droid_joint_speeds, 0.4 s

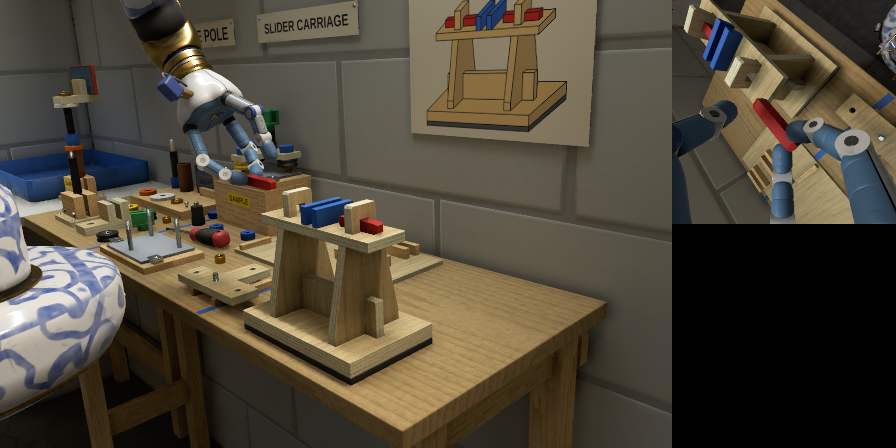R joints 37 20 68 130 121 -69 145, 404 -13 186, 18 -56 -81, -15 80 -59, 36, tips 0 -52 146, 12 4 145, -12 5 145. Torso joints 518. Base. Camera 35 -722 331, 56 78 -27, 81 -59 -5

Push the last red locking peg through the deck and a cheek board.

[0.05, -0.02, 0.00, 0.04, -0.02, 0.05, -0.01, 0.85, 0.000, 0.000, 0.000, 0.000, 0.000, 0.000, 0.000, 0.000, 0.000, 0.000, 0.000, 0.000, 0.000]
